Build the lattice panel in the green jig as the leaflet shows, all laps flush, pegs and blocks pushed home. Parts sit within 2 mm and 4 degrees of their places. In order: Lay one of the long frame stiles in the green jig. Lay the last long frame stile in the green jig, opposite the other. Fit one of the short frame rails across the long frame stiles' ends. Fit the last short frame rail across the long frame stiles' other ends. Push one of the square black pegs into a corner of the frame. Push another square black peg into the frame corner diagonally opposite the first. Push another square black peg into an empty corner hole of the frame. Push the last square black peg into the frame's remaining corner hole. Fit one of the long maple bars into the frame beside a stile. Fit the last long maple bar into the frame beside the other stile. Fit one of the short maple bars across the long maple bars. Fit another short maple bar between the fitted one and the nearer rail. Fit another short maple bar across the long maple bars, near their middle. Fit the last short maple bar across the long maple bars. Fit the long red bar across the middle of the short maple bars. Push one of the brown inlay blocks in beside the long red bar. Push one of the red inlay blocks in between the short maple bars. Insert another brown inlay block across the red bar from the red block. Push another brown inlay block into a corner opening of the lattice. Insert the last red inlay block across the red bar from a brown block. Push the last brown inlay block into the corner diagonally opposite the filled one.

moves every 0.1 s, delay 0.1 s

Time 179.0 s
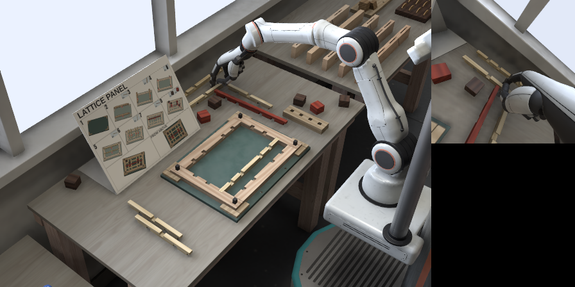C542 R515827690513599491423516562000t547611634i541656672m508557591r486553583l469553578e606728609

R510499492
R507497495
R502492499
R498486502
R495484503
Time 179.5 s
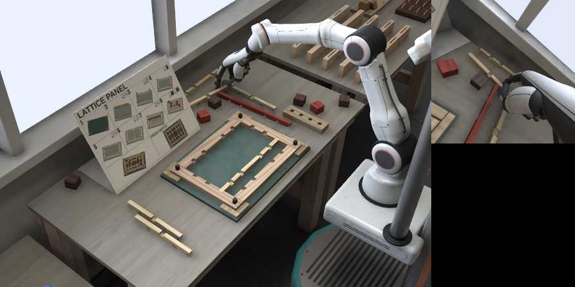C542 R520825687513599491423516562000t547611634i541656672m508557591r486553583l469553578e610725606

R493485505
R486491511
R479497517
R475500520
R475499521
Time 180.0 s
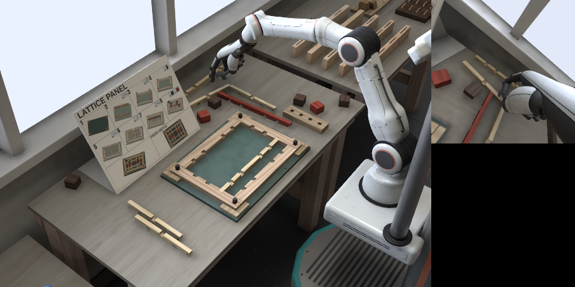C542 R513820692513599491423516562000t547611634i541656672m508557591r486553583l469553578e605729610

R477498519
R480500517
R487505511
R495511505
R499513501
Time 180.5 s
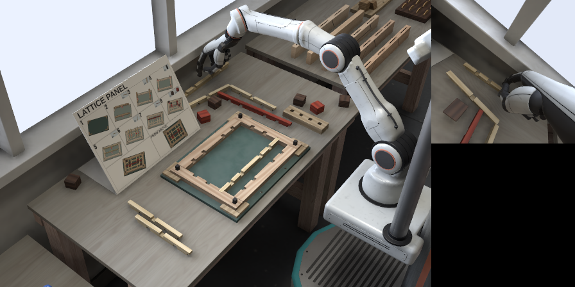C542 R501821702514599490423517562000t547611634i541656672m508557591r486553583l469553578e595740619

R501513499
R505508496
R509502493
R512499491
R513499490
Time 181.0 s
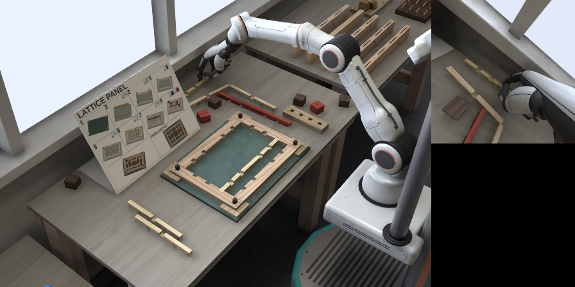C542 R503827701513599491423516562000t547611634i541656672m508557591r486553583l469553578e596739619

R513499489
R513499490
R513499490
R513499490
R510499492
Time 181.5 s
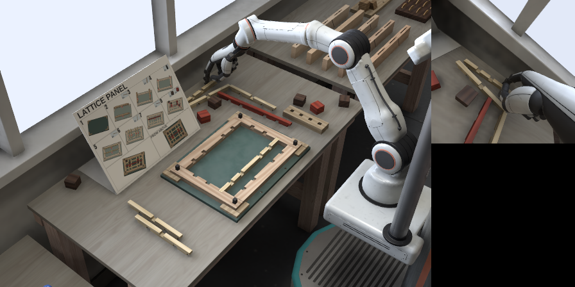C542 R509826696513599491423515562000t547611634i541656672m508557591r486553583l469553578e601733614

R505497496
R501491499
R499483501
R502476499
R507472495
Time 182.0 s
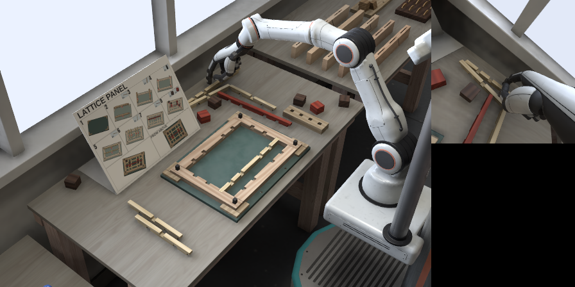C542 R511823694513599491423516562000t547611634i541656672m508557591r486553583l469553578e604730612

R511471491
R513474490
R511480491
R507488495
R503494497
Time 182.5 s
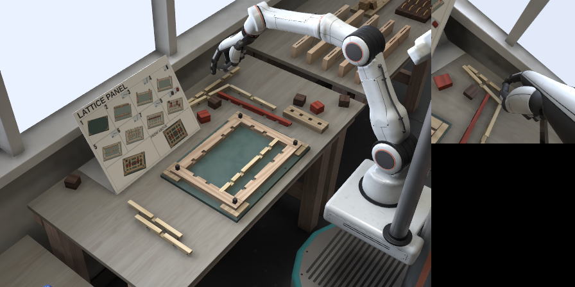C542 R516810690512599491423515562000t547611634i541656672m508557591r486553583l469553578e609725606

hold
hold
hold
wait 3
Rt499497504m500500501
Rt498478522i498498502m500497516r500500501
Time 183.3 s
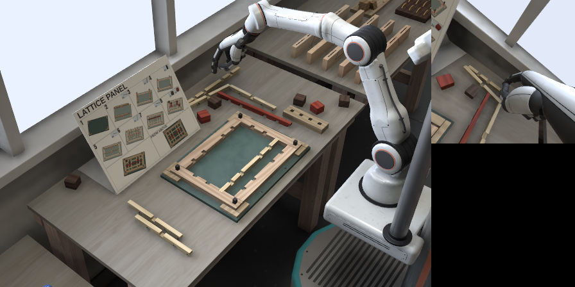C542 R517808689513599491423516562000t547611634i541656672m508557591r486553583l469553578e610725606

Rt490435544i495494504m499514557r500501502l501500501
Rt482399539i494489505m500560580r500501505l501501504
Rt481401518i495494503m501590564r500503508l502501504
Rt484439500m502575528
R501499500t491470494m502538503r500502504l501500502
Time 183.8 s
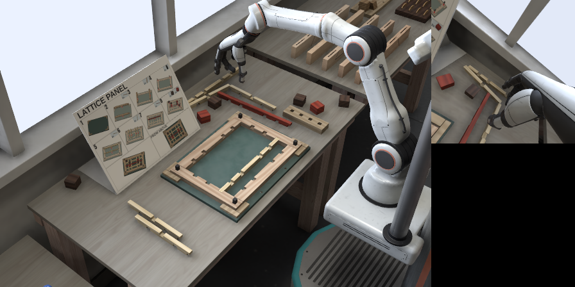C542 R517808689513599491423516562093t530514681i534647677m507609674r486555589l470554581e610725606

Rm500513500r500501502l500501502
Rm500505500r500501502
Rl500501501
Rl500501501
R502499499t500511502i500495501m500494500
R503499497500500501500t500516502i500489501m500489500
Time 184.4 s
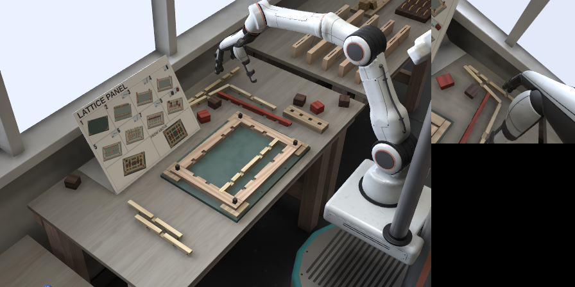C542 R517808689513599491423516562136t521484675i533648677m509649678r486557594l470555584e610725606

R504499496t500515501i500487500m500488500
R504499497501500502500t500510500i500489500m500488500
R504500497t500510500i500489500m500488500
R505500496501501501500t500512500i500488500m500488500
R505499496502501502500t500512500i500489500m500488500
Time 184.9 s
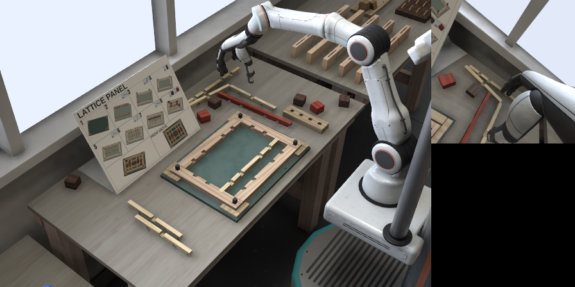C542 R518809688511599492423514562105t522504677i533630678m509632678r486557594l469556584e612723604

R504500495502501503500t500510500i500489500m500488500
R504501494502501503500t500509500i500488500m500488500
R505501494502501503500t500509500i500489500m500488500
R504500495502500502500t500509500i500488500m500488500
R503500497502501502500t500509500i500488500m500488500
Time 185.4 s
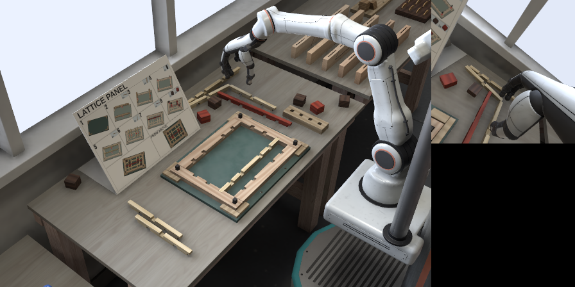C542 R520809686506600495423508564069t522521677i533611678m509612678r486557594l469556584e616720599

R500500499501501502500t500509500i500487500m500488500
R497500500501500502500t500510500i500487500m500487500
R495500502501500502500t500511500i500494500m500489500
R494500503501501502500t500511500i500494500m500494500
R494499504t500502499i500497499m500498499
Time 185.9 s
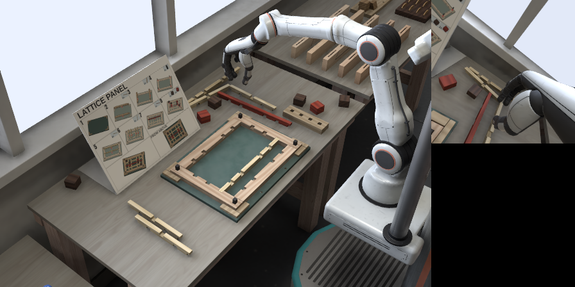C542 R519810686503600497424504565035t522536677i533592678m509592678r486557594l469556584e617720598

R492500504501500501500t500506498i500494499m500496499r500500498l501500498
R491501506501500501500t499500500i500499500m500499500r500499500l501500500
R489500507501500501500t500506499i500498499m500498499r500500499l501500500
R488499508t501510498i500497499m500497498r500500496l500501497
R487500508t500499500i500501500m500501500r500500501l500500501
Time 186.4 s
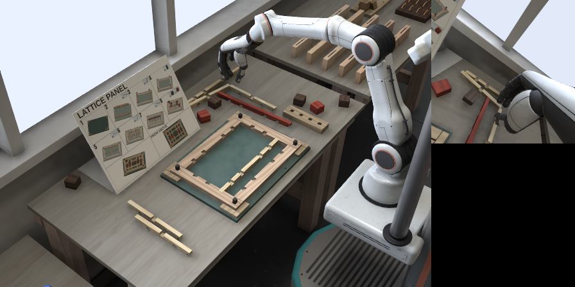C542 R513810689501600499424501565024t521543676i533588678m509588678r486557593l470556584e614722601

R487500509501500501500t500502500i500499500m500499500r499500500l500500501
R487500509t499495502i500503501m500503502r500500503l500499503
R487501509t500502500i500500501m500499500r500501500l501500500
R487502508t500498501i500502501m500502501r500500501l500500501
R487503508
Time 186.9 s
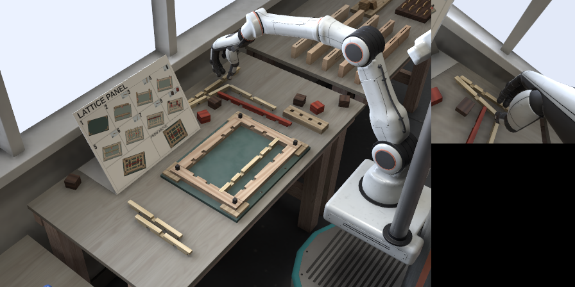C542 R506811694501600499424501565022t521545676i533588678m509588678r486557593l470555584e608726606

R487502509
R488502508
R491503506l501500500
R493505505
R494506505
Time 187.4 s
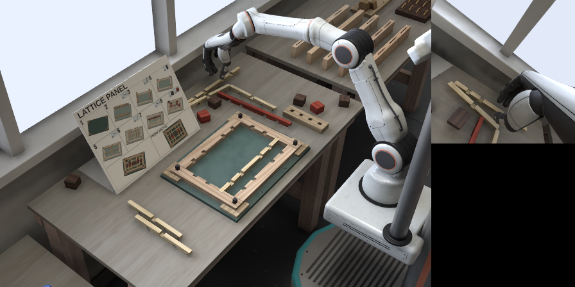C542 R499813698501600499424501565024t522544677i533589678m509589678r486557594l469556585e602731611

R494506504
R494506504
R496505503
R498504502
R500502501
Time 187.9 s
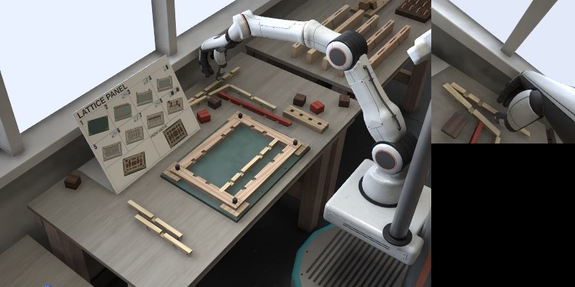C542 R496817701501600499424501565024t522544677i533589678m509589678r486557594l470556585e599734614

R500502500
R500502500
R500502500
R501502500
hold
